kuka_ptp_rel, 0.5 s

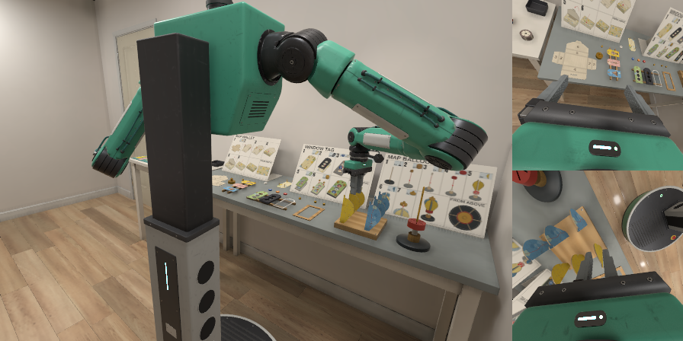R joints 21 59 -44 116 55 -89 -21, 435 -347 179, -1 -3 -100, -91 41 0, 20. L joints -29 19 59 121 78 -80 145, 330 560 302, 76 -22 -61, -17 -97 15, 110. Torso joints 855. Base. Camera -557 -529 500, 81 53 -26, 55 -83 2

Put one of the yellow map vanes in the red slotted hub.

R: PTP_REL {A1 1.19, A2 -0.13, A3 -2.13, A4 0.18, A5 1.34, A6 3.38, A7 -15.57}
